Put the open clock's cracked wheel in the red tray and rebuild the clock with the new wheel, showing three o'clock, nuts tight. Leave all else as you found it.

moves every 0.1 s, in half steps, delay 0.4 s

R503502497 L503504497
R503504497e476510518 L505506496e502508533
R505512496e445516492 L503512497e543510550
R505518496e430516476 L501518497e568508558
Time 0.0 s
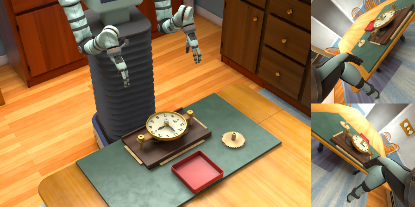C539 R454772629501600500540500408081t513490603i518589604m503590605e408770692 L534771670500600500458500591081t513510603i518411604m503410605e508772741

R506520498e427514468 L503520497e551510549
R506518498e434510468 L503520495e515518533
R503516497e460514492 L501518496e491522526
R503512497e483518518 L503514497e482518524
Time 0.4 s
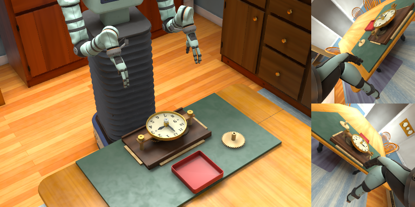C539 R454773629501600500540500408081t513490603i518589604m503590605e403771688 L535772670501600500458501591081t513510603i518411604m503410605e514772743

Re491514526 Le482512524
hold
hold
hold
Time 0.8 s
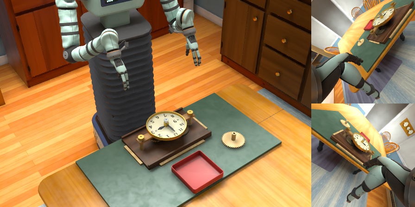C539 R453776629501600500540500408081t513490603i518589604m503590605e392772676 L534775669501600500458500591081t513510603i518411604m503410605e523774746

hold
B502499501
B508494503
L503506495 B516487506
R503510491 B524481509
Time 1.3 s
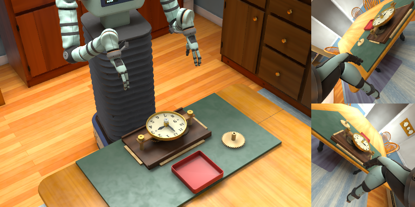C539 R454776629501600500540500408081t513490603i518589604m503590605e392772676 L535775670500600500458500591081t513510603i518411604m503410605e523774746

B531476512
B537472514
B542468515
B546464517
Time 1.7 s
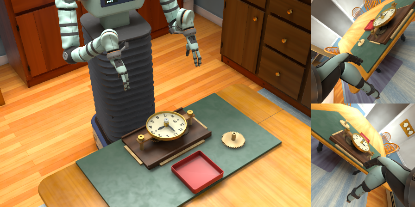C539 R454775626501600499541499409081t513490603i518589604m503590605e391772671 L534774667500600499457501590081t513510603i518411604m503410605e522774742

B549462519
B551461519
B553460519
B552460519
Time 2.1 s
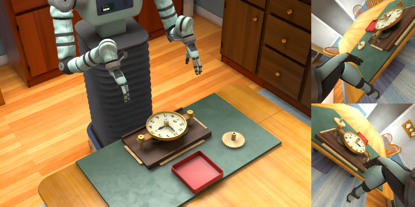C539 R455776605501600500544500410081t513490603i518589604m503590605e389772650 L533775650500600500454500589081t513510603i518411604m503410605e517774726

B550461518
B546464517
B544467513
B541472514
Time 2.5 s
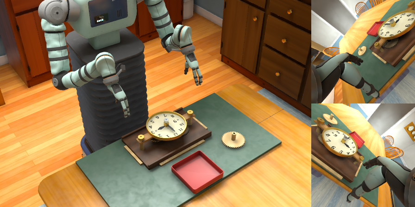C539 R456776578501600500550500413081t513490603i518589604m503590605e388772619 L531775628500600500448500586081t513510603i518411604m503410605e511774702

B533477513
B523481510
B514487506
B506493503
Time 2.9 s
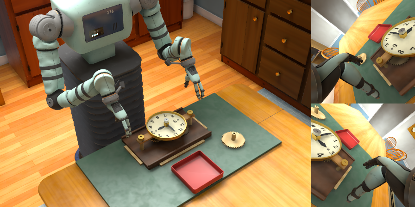C539 R459777551501600501554501416081t513490603i518589604m503590605e388773593 L532775604500600501444499583081t513510603i518411604m503410605e506775683

hold
hold
hold
L500502500
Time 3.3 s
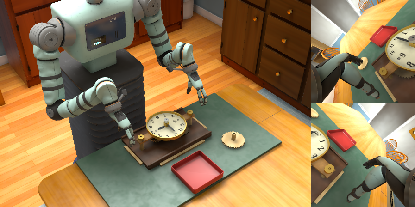C539 R461776540501600500557500418081t513490603i518589604m503590605e388774578 L532775595500600500442500581081t513510603i518411604m503410605e503775672

hold
hold
hold
hold
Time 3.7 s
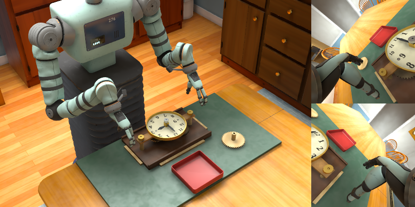C539 R461776540501600500557500418081t513490603i518589604m503590605e388773577 L533775595500600500441500581081t513510603i518411604m503410605e503775672

hold
Lm500501500
Li498500500m500513500
Li497500500m500540488
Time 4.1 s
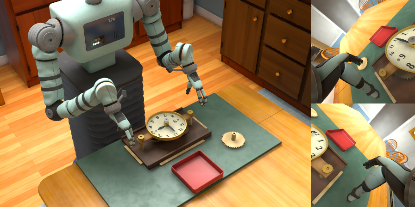C539 R461776539501600500557500418081t513490603i518589604m503590605e388773577 L532775595500600500441500581081t513510603i518411604m503410605e503775672

Li496500500m501546471
Li497500500m502535461
Lm502516469
Li499500500m501505484
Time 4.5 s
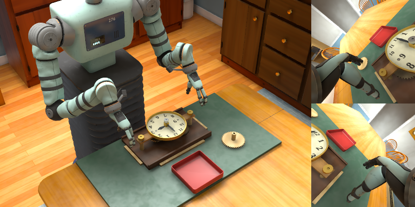C539 R461776539501600500557500418081t513490603i518589604m503590605e388773577 L532775595500600500441500581081t513510603i517411604m503414605e503775672

hold
hold
Rm500499500
Ri498500500m500487500
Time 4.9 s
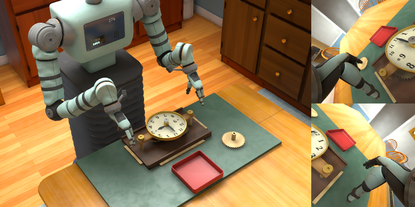C539 R461776539501600500557500418081t513490603i518589604m503590605e388773577 L532775595500600500441500581061t513510603i513411604m505462568e503775672

Ri497500500m500460488
Ri496500500m501454471
Ri497500500m502464460
Rm502484469
Ri499500500
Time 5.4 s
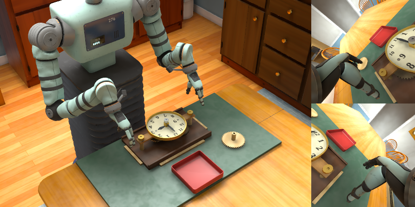C539 R461776539501600500557500418081t513490603i517589604m503586605e388773577 L532775595500600500441500581061t513510603i513411604m505463563e503775672

hold
hold
R498502501500490500500t500505501i500495501m500500499 L495502497500518500500t500495501i500505501
R496502501500482500500t500511501i500489501 L490502495500542500500t500489501i500511501
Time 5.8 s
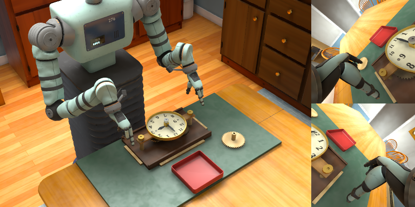C539 R461776539501600500557500418061t513490603i513589604m505538568e388773577 L532775595500600500441500581061t513510603i513411604m505463563e503775672

R497502503500478500500t500513501i500489501 L484504490500564500500t500487501i500511501
R497504503500474500500t500513500i500488500 L479504488500582500500t500487500i500512500
R496504501499466498500t500511500i500487500 L477502486500590500500t500489500i500513500e561472500
R495502504499460498500t500512500i500488500 L477504486500594500500t500488500i500512500e558472484
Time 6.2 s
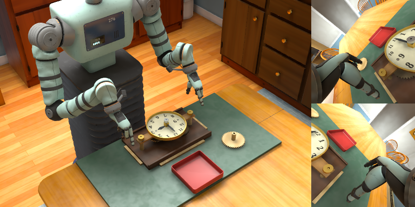C539 R461776539500600500559500420059t513491604i513588604m505536563e387773577 L532775594500600500446500584059t513509604i513412604m505463563e504775672

R494504502500456500500t500513500i500488500 L476504484499596503500t500487500i500512500e558468471
R494504502500454500500t500511500i500495500 L476502484499596503500t500493500i500506500m500500499e557464461
R494502502500454500500i500495500 L479502486500596500500t501476494i502523494m500500498e554460450
R492504502500452500500t500502500i500496500 L477502486500596500500t500501500i500502500m499500500e551456440
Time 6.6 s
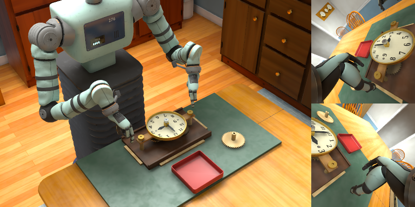C539 R461777540501600500575500434035t513506605i513572605m505536562e381771572 L528775592501600500502500600035t513494605i513428605m505463563e515770675

R493504504502452499500t500504499i500494499 L477502486501594502500t500499500i500501500m500500501e546452433
R495502504502452499500t501520494i502479494m500500498 L476502484501594502500t500508502i499491502m500500501e540450427
R494502502500452500500t500505499i500495499m499500500 L476502484500594500500t500503501e533446423
R494504502500452500500t499496501i499505501m500500501 L476502484500594500500
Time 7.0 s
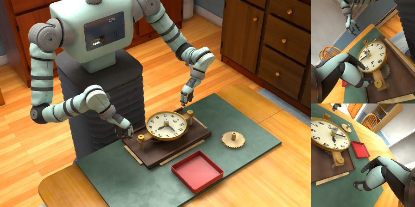C539 R460777540500600500593500464017t513519605i513562605m505536562e375768566 L523776588501600500569500573014t513479604i513443604m505463562e526764667

R495504504500454500500i499511503m500500501 L474502485500594500500e533424423
R495504504500456500500 L475502487500594500500e535408424
R495502504500458500500 L477502488500594500500e524402421
R495502504500460500500 L477502486500594500500e504406419
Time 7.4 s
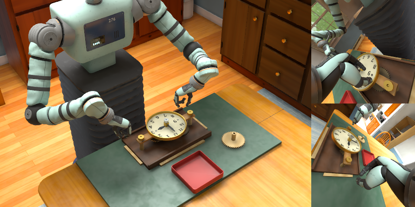C539 R459777540500600500600500500000t513531602i514547602m505536561e372764560 L518776584500600500600500508015t513480604i513442605m505463562e534754652

R495502504500466500500t501499500 L477502486500594500500e490412419
R497502503500474500500 L477502486500594500500e479418425
R497502503500480500500 L476502489500594500500e470426432
R499502503500484500500 L477502488500594500500e465434442
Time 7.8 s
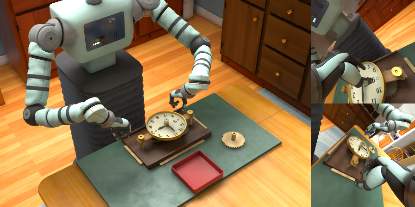C539 R458778541500600500594500535013t512521604i513557605m505536562e373760555 L513776581500600500579500438017t513481605i513441605m505463562e540736635

L477502488500594500500e464448451
R499500503500498500500 L477504486498594501500e467460462
L477504488498590501500e472470471
L480502489500584500500e479476481
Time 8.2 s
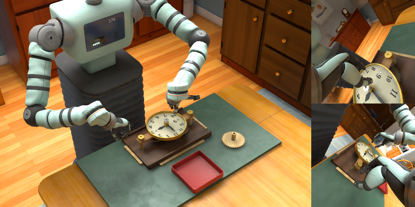C539 R457778541500600500584499554014t513521604i513558605m505536562e375758552 L508777577500600500517500402017t513481605i513441605m505463562e535719619

L485502492500564500500e488484489
L490502495500542500500e496492495
L496502499500522500500
hold
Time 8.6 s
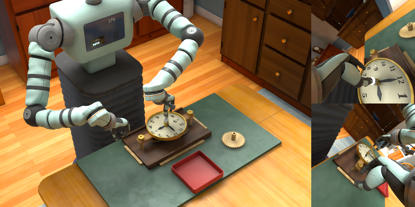C539 R457778541500600500582499558014t513521604i513558605m505536562e375757552 L503777574500600500448500415017t513481605i513441605m505463562e528711610

hold
L499502503
hold
hold
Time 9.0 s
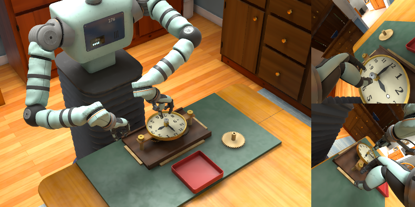C539 R457778541500600500582499557014t513521604i513558605m505536562e375757552 L501777572501600500421501438017t513481605i513441605m505463562e527710609

R501502502
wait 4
R501502504 L501502504
R500504506
L501504504
hold
R501500502
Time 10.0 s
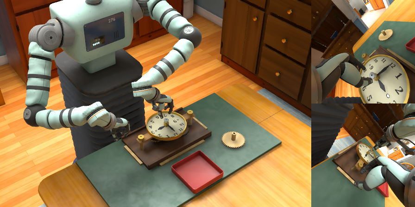C539 R457778541500600500582499557014t513521604i513558605m505536562e375757552 L501777572500600500421501438017t513481605i513441605m505463562e526710609

hold
L501508502
L501524502
L501534502
L501536504
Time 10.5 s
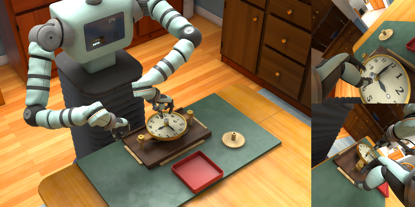C539 R457778542500600500582499557014t513521604i513558605m505536562e375757552 L501777572500600500421501438017t513481605i513441605m505463562e527710609

L501526502
L501512502
hold
hold
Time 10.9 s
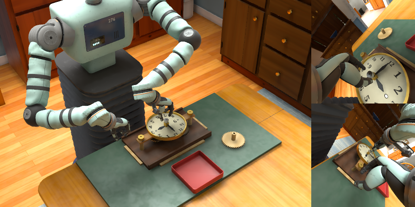C539 R457778541500600500582499557014t513521604i513558605m505536562e375757552 L501782572500600501421501438017t513481605i513441605m505463562e526714609

Lt500495500i500501501
Lt500493500i500507501
Lt500493500i500505500
Lt500494500i500507500
Lt500497499i500504499
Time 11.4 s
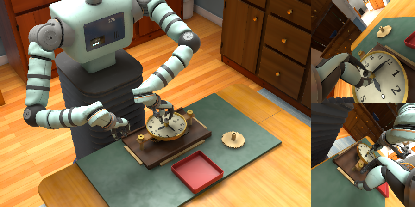C539 R457778541500600500582499557014t513521604i513558605m505536562e375757552 L501785572500600500421501438017t513481605i513441605m505463562e526717609

Lt501491497i501509497m500500498
Lt501485495i502515495m500500497
Lt501484494i502515494
L501502502500494500500t502483494i503516494m500500497
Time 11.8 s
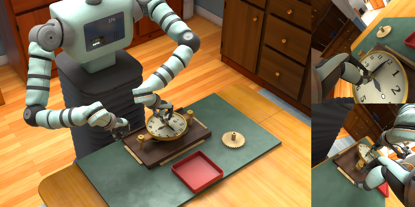C539 R457778541500600500582499557014t513521604i513558605m505536562e375757552 L501785572500600500421501438009t513476605i513446606m505464562e526717609

L501502502498458501500
L501502502498420501500t502485495i502514495m500500497
L503500501500404500500t503484495i502515495
L503500501501404502500m500500497
L501500502500426500500t504483495
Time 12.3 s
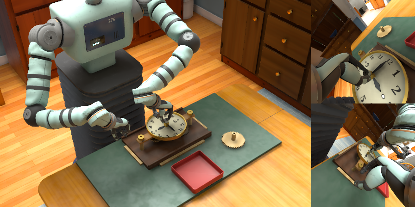C539 R457778542500600500582499557014t513521604i513558605m505536562e375757552 L501785572500600500423501437006t512474604i513448605m505463559e525717609

L501500502500452500500m500500498
L503500503498476501500
Lm500499498
hold
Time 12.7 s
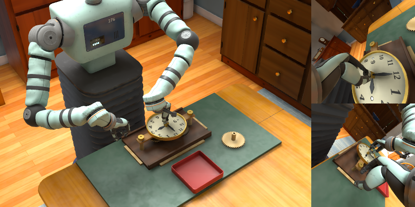C539 R457778541500600500582499557014t513521604i513558605m505536562e375757552 L501785572500600500478500402006t511474604i513448605m505463556e524714608

L501502502
hold
Lt504488496i502511496m500500499
Lt503493498i501506498e502520508
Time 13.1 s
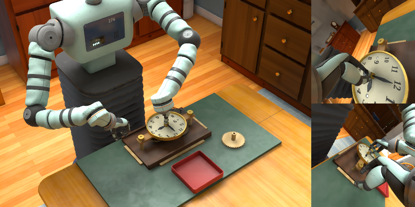C539 R457778541500600500582499557014t513521604i513558605m505536562e375757552 L501785572500600500500500400006t511474604i513448605m505463554e526714609

Lt503491497i501508497e505542517
L503502503500500500500t502492498i501507498e503546516
L501502504t502492498m500500501e498544515
Le493538513
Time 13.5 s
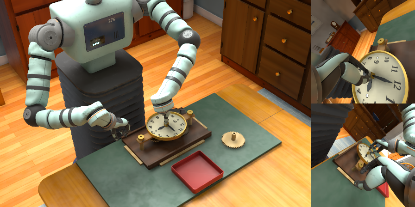C539 R457778541500600500582499557014t513521604i513558605m505536562e375757552 L501785572500600500500500400007t512474604i513448605m505462553e525714609

Lt502491498i501508498
hold
Lt502490498
Lt503488497i502510497
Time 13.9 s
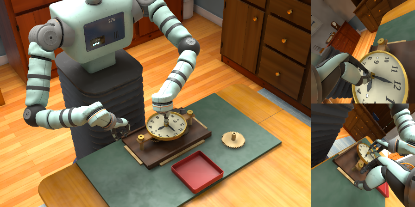C539 R457778541500600500582499557014t513521604i513558605m505536562e375757552 L501785572500600500500500400008t513475604i513447605m505462553e526725613

Lt502490497i501508497
L503502503500490500500t503488497i502510497
L503502503500452500500t503487496i502512496
L501502504500416500500t503485495i502513496
L503502503498402501500t503483495i502514495m500500499
L503502503498398501500t503483494i502515495
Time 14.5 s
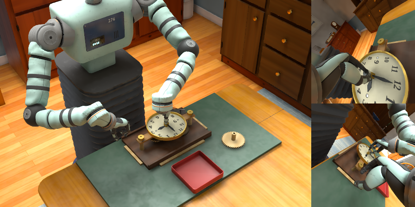C539 R457778541500600500582499557014t513521604i513558605m505536562e375757552 L501785572500600500500500400007t513475605i513448605m505462553e525728614

L502502506501398502500
L501502504501398502500
L501502504500396500500
L502502506498396501500e538528582
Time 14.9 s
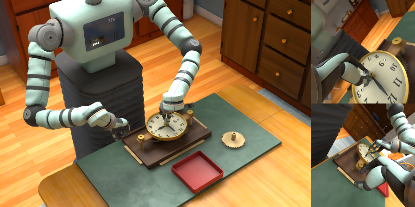C539 R457778541500600500582499557014t513521604i513558605m505536562e375757552 L501785572500600500551499414007t512474604i513448605m505462553e530730619

L502502506498398501500t506483495
L502502506499398503500
L501502504499398503500
L499502504498398501500e513512563
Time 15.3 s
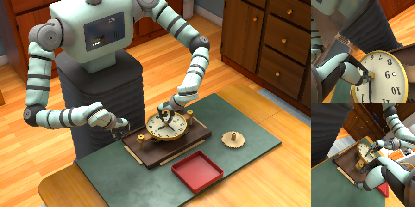C539 R457778541500600500582499557014t513521604i513558605m505536562e375757552 L501785572501600500597499475006t511474604i513448605m505462552e539735633

L498502507498398501500
L495502506498400501500e491530538
L495502506499400503500t504485495
L495502504498398501500
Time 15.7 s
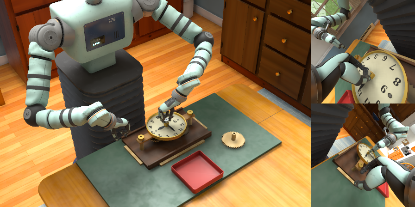C539 R457778541500600500582499557014t513521604i513558605m505536562e375757552 L501785572501600500587499550006t512473604i513447606m505462552e545739650

L494502502500398500500e442564489
L494502502500398500500t503486495i503517494
L496502501499398498500
L496502501499408498500
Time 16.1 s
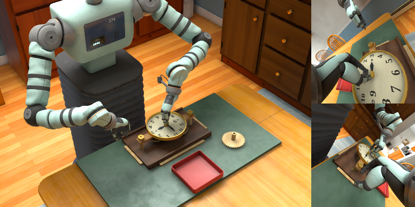C539 R457778542500600500582500557014t513521604i513558605m505536562e375757552 L502785572500600501527499596006t513473604i513446606m505462552e543746659

L496502501499444498500
L496502501
R501502502
hold
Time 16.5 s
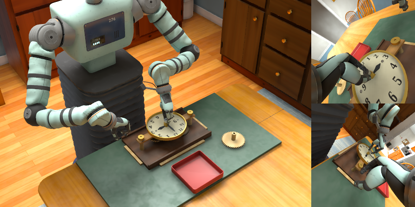C539 R457778542500600500582500557014t513521604i513558605m505536562e375757552 L502785573499600501452499587006t514473604i513447605m505462552e527761655

hold
Lt502485495i503515494
L496502501500508500500t501493498i501508498
L496502501500518500500t501500500i499500500
